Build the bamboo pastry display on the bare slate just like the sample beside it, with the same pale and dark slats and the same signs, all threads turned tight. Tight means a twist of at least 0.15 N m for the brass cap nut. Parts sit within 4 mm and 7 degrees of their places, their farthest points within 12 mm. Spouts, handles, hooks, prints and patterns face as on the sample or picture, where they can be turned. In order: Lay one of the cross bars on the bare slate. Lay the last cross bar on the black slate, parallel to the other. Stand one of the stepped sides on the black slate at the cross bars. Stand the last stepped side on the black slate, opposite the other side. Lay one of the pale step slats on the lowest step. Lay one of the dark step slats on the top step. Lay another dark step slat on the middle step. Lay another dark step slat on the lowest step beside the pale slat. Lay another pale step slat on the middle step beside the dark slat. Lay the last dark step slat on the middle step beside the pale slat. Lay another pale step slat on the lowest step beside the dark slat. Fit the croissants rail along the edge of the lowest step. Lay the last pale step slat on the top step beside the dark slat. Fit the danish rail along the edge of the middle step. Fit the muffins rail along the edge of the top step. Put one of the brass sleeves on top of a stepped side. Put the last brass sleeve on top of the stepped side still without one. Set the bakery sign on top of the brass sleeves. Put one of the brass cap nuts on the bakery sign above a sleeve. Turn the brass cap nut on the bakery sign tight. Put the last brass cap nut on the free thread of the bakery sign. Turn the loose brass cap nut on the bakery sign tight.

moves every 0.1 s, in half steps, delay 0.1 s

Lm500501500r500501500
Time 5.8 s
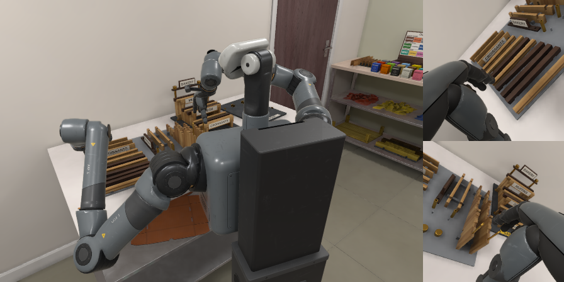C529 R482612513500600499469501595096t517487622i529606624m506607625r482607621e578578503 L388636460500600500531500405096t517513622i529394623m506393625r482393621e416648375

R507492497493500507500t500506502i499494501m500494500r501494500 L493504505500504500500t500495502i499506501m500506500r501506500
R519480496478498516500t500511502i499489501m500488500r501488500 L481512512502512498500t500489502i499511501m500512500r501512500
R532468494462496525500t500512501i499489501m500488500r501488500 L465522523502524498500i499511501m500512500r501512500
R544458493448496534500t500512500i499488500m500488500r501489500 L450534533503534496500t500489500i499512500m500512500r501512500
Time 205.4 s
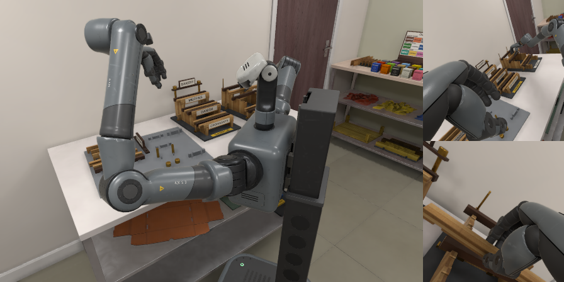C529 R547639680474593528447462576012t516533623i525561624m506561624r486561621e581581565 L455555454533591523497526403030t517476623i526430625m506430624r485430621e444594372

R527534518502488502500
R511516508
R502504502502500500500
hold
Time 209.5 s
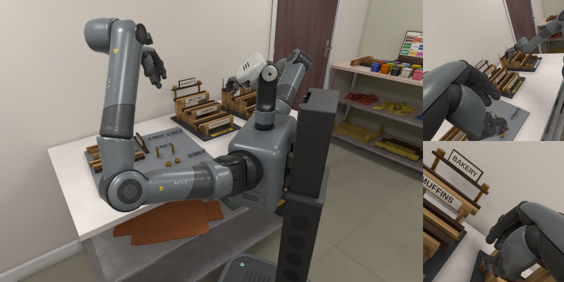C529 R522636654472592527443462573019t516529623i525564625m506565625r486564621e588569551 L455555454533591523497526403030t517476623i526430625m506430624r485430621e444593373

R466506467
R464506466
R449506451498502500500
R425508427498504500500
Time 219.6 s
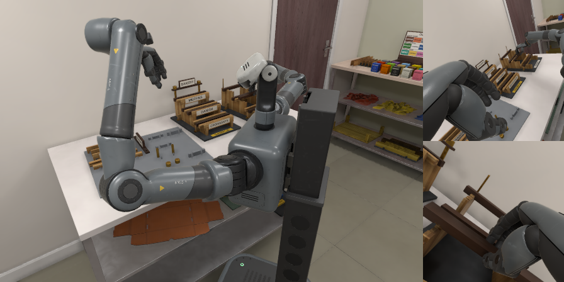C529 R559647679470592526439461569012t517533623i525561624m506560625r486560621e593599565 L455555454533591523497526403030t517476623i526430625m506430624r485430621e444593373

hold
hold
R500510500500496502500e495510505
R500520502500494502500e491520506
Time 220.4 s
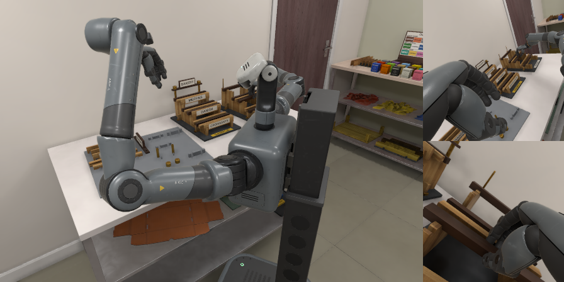C529 R558652679468592525438460567011t517533623i525561624m506560624r486560621e591602566 L455555454533592523497526403030t517476623i526430625m506430624r485430621e444593373

hold
hold
hold
hold
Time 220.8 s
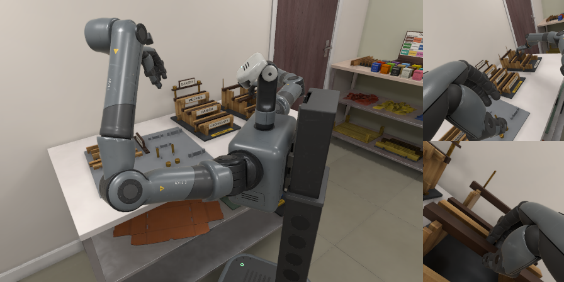C529 R558652679468592525437460567011t517533623i525561624m506560624r486560621e591602566 L455555454533591523497526403030t517476623i526430625m506430624r485430621e444593373

Rt501511497i500495499m500497499r500499500
Rt501500500i500499500m500499500r500499500
Rt500499500i500501500m500501500r500501500
Rt500499500i500501500m500502500r500502500
Rt500499500i500502500
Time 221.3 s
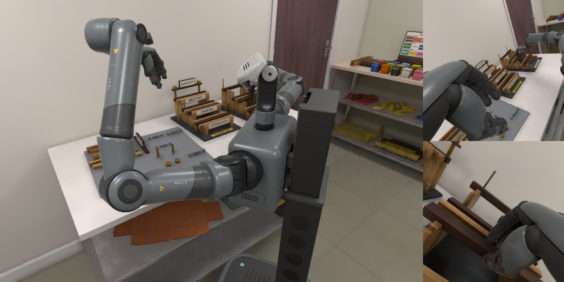C529 R558652679468592525437460567014t517531624i525562625m506561625r486560621e591602566 L455555454533591523497526403030t517476623i526430625m506430624r485430621e444593373

hold
Rm500501500
hold
R500494498
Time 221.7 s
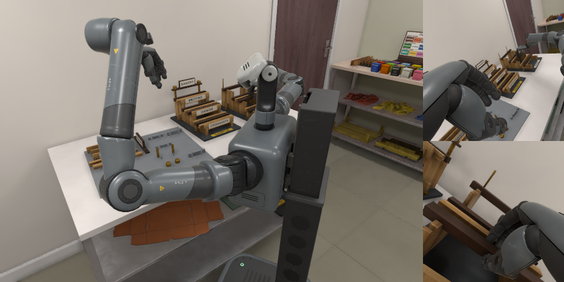C529 R558652679469592525437460567017t517530624i525564625m506563625r486562621e591602566 L455555454533591523497526403030t517476623i526430625m506430624r485430621e444593373

R503486496
R505480495e515504489
R505478495t500499500r500502500
R502482498i500499500m500501500
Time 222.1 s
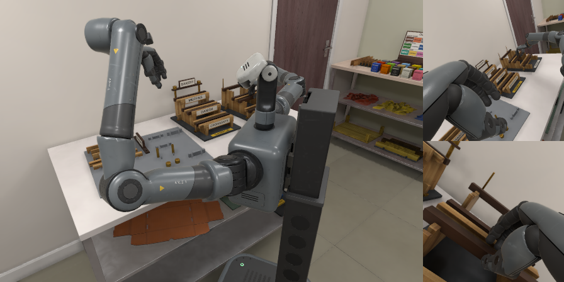C529 R558650678469592525437460567017t517530624i525564625m506564625r486562621e593602565 L455555454533591523497526403030t517476623i526430625m506430624r485430621e444593373

R500492498
hold
R500500500
Ri500501500
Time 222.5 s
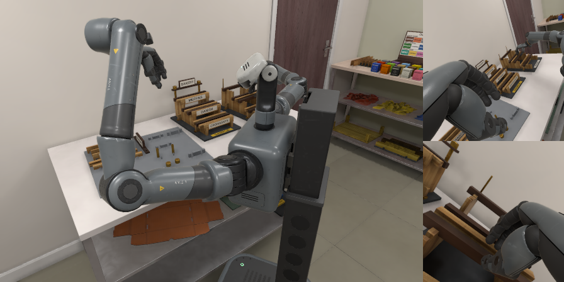C529 R559648678469592525437460567018t517529624i525564625m506564625r486564621e594602564 L455555454533591523497526403030t517476623i526430625m506430624r485430621e444593373

hold
R496488497
R491466492
R472450476
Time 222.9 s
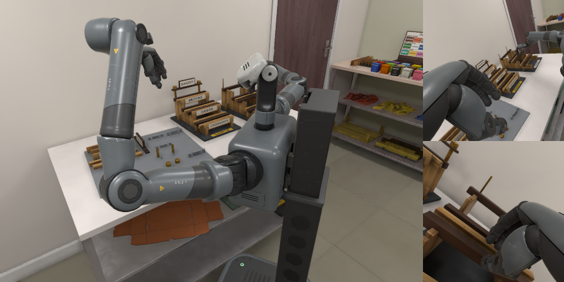C529 R558647678468592525437460567019t517529624i525564625m506564625r486564621e594602564 L455555454533592523497526403030t517476623i526430625m506430624r485430621e444593373

R442446453500502500500
R418454434500504498500
R402472421
R393492415500502500500
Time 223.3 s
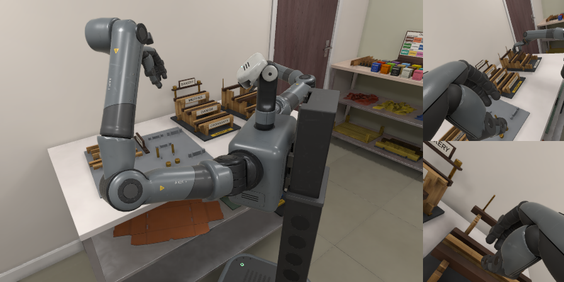C529 R548637669470592525439461569019t517529624i525564625m506564625r486564621e602597556 L455555454533592523497526403030t517476623i526430625m506430624r485430621e444593373

R391504414498502500500
R396510418e490440478
R413512427e483448484
R423512435496500501500e489474494
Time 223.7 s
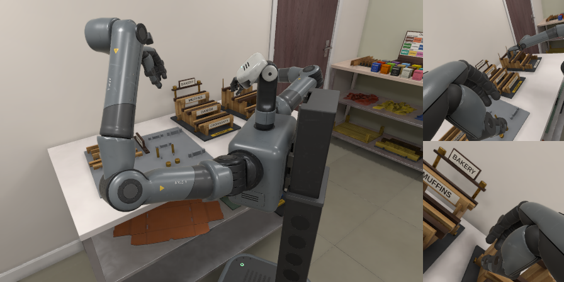C529 R527636652472593526440462570019t517529624i525564625m506564625r486564621e603585549 L455555454533592523497526403030t517476623i526430625m506430624r485430621e444593373

R422512433496502501500e504510503
R411510427496504501500
R402510421498504500500
R397508416498504500500
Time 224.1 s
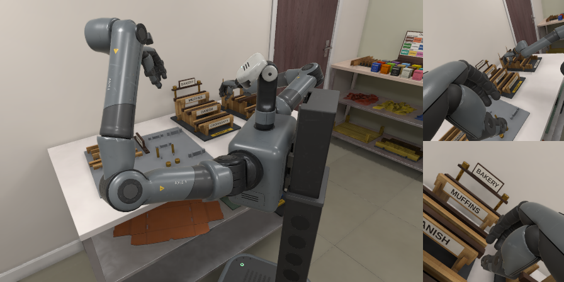C529 R510638637473593524441464572019t517529624i525564625m506564625r486564621e603585549 L455555454533592523497526403030t517476623i526430625m506430624r485430621e444593373

R397508416498504500500
R398508418498504500500
R399510416
R399510416498502500500
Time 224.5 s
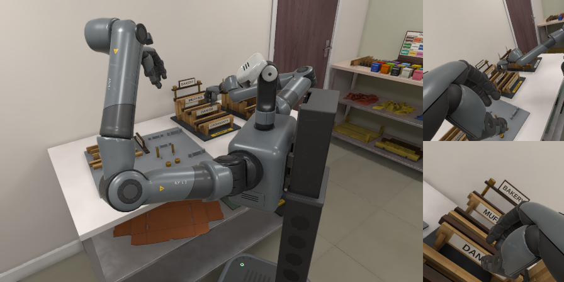C529 R487640619475594524443465575019t517529624i525564625m506564625r486564621e597589558 L455555454533592523497526403030t517476623i526430625m506430624r485430621e444593373

R399510416498504500500
R398508418496504499500
R398508418496504499500
R397510416498504500500
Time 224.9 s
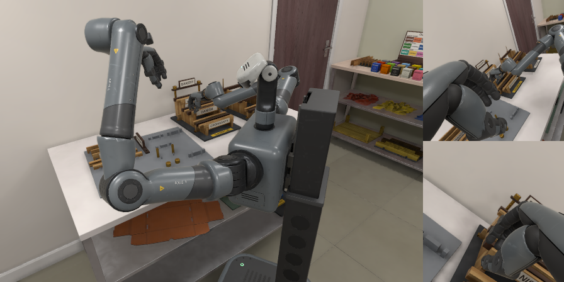C529 R466642601476594524445467577019t517529624i525564625m506564625r486564621e581591570 L455555454533592523497526403030t517476623i526430625m506430624r485430621e444593373

R399510416498504500500e376516536
R399508416498504498500e371510523
R399508416498504498500e367512510
R397510414498502500500e366514495
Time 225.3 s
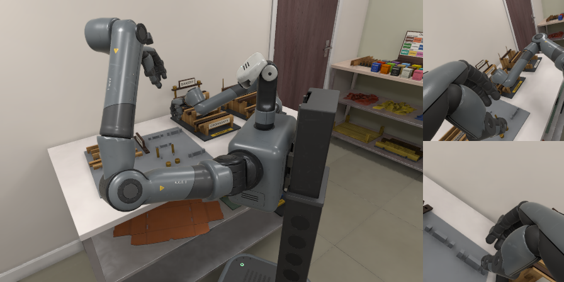C529 R444644583478595523447469579019t517529624i525564625m506564625r486564621e555595578 L455555454533592523497526403030t517476623i526430625m506430624r485430621e444593372

R399510414496502499500e369512481
R397510414496504499500e368510467
R399508416498504500500
R399510414498502500500
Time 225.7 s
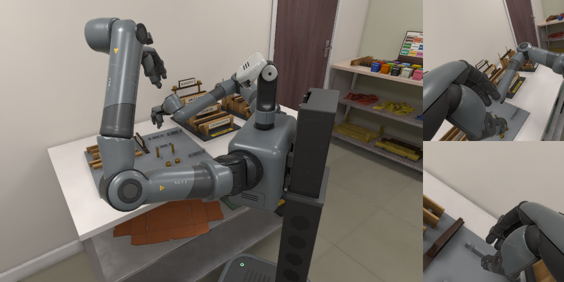C529 R421646565480596522449471581019t517529624i525564625m506564625r486564621e526597574 L455555454533592523497526403030t517476623i526430625m506430624r485430621e444593372

R399510414498502500500
R399514414498504500500e392516419
R404520419498504500500e404516411
R411530425498502500500e417524407
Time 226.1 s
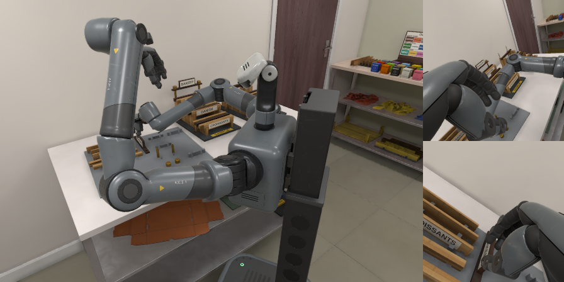C529 R400648547482596522451472583019t517529624i525564625m506564625r486564621e501601560 L455555454533592523497526403030t517476623i526430625m506430624r485430621e444593373

R423544435498502500500
R441556451
R459560469
R480552486
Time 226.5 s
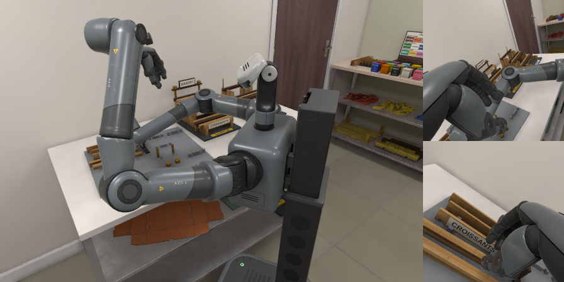C529 R383657533484596521452474584019t517529624i525564625m506564625r486564621e486608541 L455555454533592523497526403030t517476623i526430625m506430624r485430621e444593373

R493536496500500500500
R500518500
hold
hold
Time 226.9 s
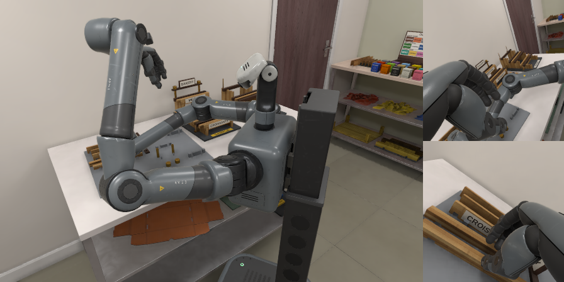C529 R380665531484596521453474584019t517529624i525564625m506564625r486564621e484613536 L455555454533592523497526403030t517476623i526430625m506430624r485430621e444593373

hold
R499510504
R499520506500500502500
R499526504
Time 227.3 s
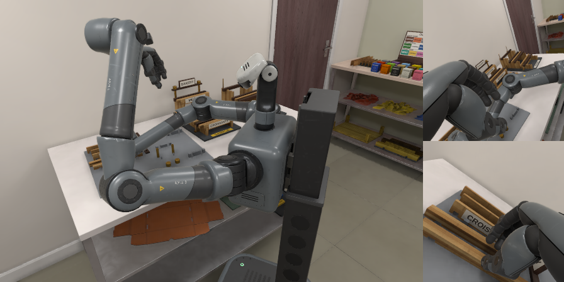C529 R380665531483596521453474584019t517529624i525564625m506564625r486564621e484613536 L455555454533591523497526403030t517476623i526430625m506430624r485430621e444593373

R502524502
R502524500
R500520500e499504496
R500512500
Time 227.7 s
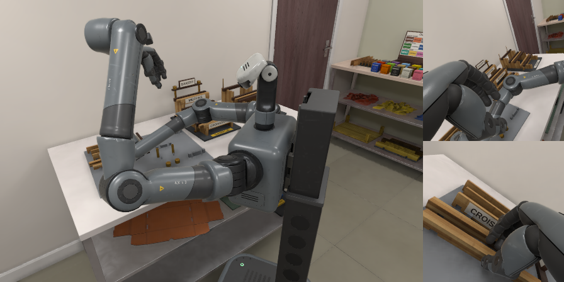C529 R380670532483596521453473584019t517529624i525564625m506564625r486564621e484616536 L455555454533591523497526403030t517476623i526430625m506430624r485430621e444593373

hold
hold
Rt500503500i500497500m500497500r500497500
Rt500505500i500495500m500494500r500495500
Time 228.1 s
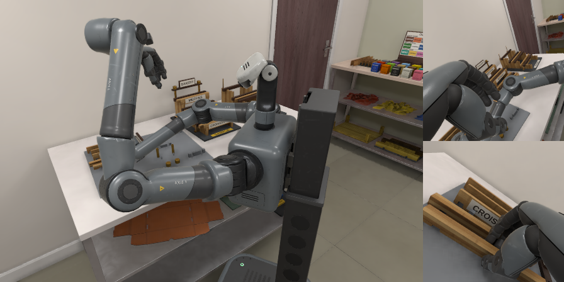C529 R380672531483596521453473584018t517530624i525564625m506564625r486564621e484616536 L455555454533591523497526403030t517476623i526430625m506430624r485430621e445593372

Ri500495500r500495500
Rt500501500i500499500m500499500r500499500
Rt501510497i500496498m500498498r500498499
Rt501518494i499492497m500496498r500497499
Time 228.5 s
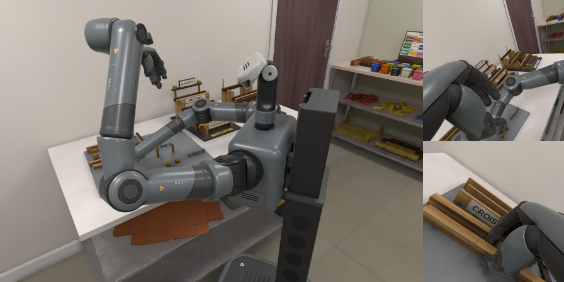C529 R380672531483596521453473584015t517530624i525562625m506561625r486561622e484616536 L455555454533591523497526403030t517476623i526430625m506430624r485430621e445593372

Rt502523492i499489496m500494497
Rt502521492r500497499
Ri499488496m500494497r500497499
hold
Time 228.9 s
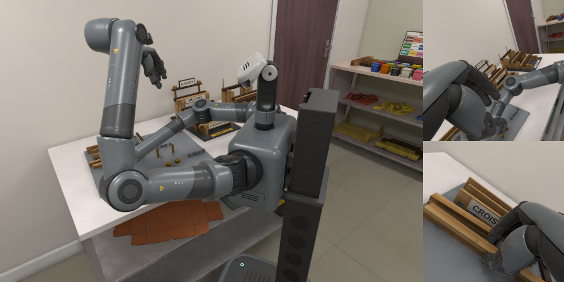C529 R380672531483596521453473584012t517533623i525561624m506561624r486561621e484616536 L455555454533591523497526403030t517476623i526430625m506430624r485430621e445593372

Rm500494498
R500496500 L499500504
R500480500 L493506523495494497500
R501460504502500500500 L488512549489486494500
R509434518502496500500 L479522581482476488500
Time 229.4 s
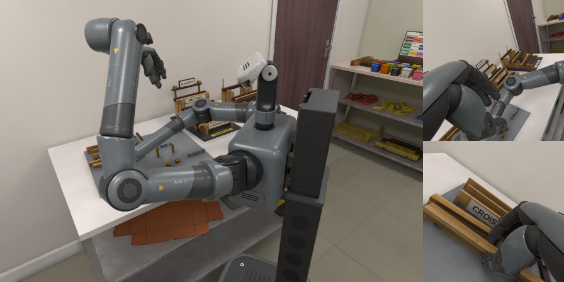C529 R380671531483596521453473584012t517533623i525561624m506561625r486560621e484616536 L454556456533592522498524403030t517476623i526430625m506430624r485430621e444593374

R521418535502492500500e528450553 L470528606477470483500
R537414561502484502500e549446581 L467530620475466481500
R551426582502478502500e575450601 L467532622478464479500
R560436596502474502500e595460605 L471530612482466480500
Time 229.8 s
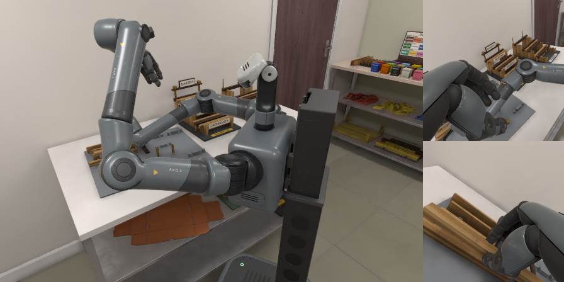C529 R383657536481596522449472581012t517533623i525561624m506561625r486560621e490607547 L449560473539591516516510402030t517476623i526430625m506430624r485430621e440588386

R565450599504472503500e605470595 L474526595486472481500
R567458602504470503500e612476582 L480520569491478486500
R565464601504472503500e611478566 L485514544494486491500
R558466594502474502500 L494506521
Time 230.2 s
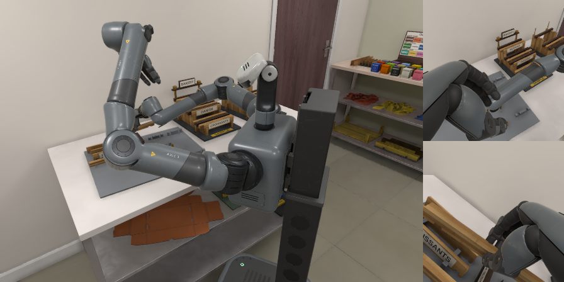C529 R398644560475595518433469568012t517533623i525561624m506561625r486560621e512599568 L443567497550586514539492408030t517476623i526430625m506430624r485430621e438585400

R551472580502478500500
R537478559502484500500 L500500498502498500500
R523486537502490500500
R511494518500496500500
